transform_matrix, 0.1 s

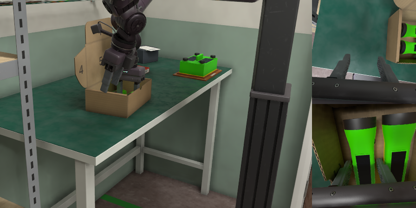R 376 10 28, 0 0 -100, 100 2 0, 51. L 335 227 145, 34 -8 -94, -1 -100 8, 56. Base. Camera -151 1157 458, 32 -89 -33, -93 -36 4
right matrix: -0.016 1.000 0.000 0.376 1.000 0.016 -0.001 0.010 -0.001 0.000 -1.000 0.028; gripper: 0.051
left matrix: 0.941 -0.013 0.338 0.335 0.015 -0.997 -0.080 0.227 0.338 0.080 -0.938 0.145; gripper: 0.056
base: 0.000 0.000 0.000

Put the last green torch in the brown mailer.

right matrix: -0.016 1.000 0.001 0.375 1.000 0.016 0.001 0.010 0.001 0.001 -1.000 0.028
left matrix: 0.941 -0.013 0.339 0.335 0.015 -0.997 -0.079 0.227 0.339 0.080 -0.937 0.145
